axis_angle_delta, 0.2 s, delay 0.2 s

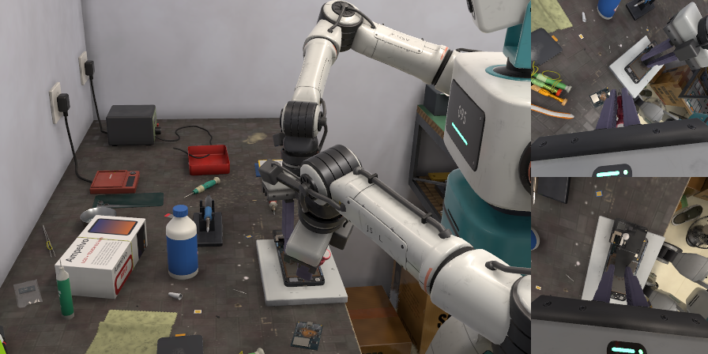R 408 -49 45, 0 0 -100, -96 -28 0, 23. L 395 144 127, 7 -54 -84, -39 -79 47, 11. Base. Camera 432 973 646, 3 -91 -41, -100 -4 1

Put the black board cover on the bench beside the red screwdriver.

right position: 3.2 -5.3 0.0; gripper: 1.9
left position: 0.0 0.0 0.0; gripper: 0.0
base: 0.0 0.0 0.0
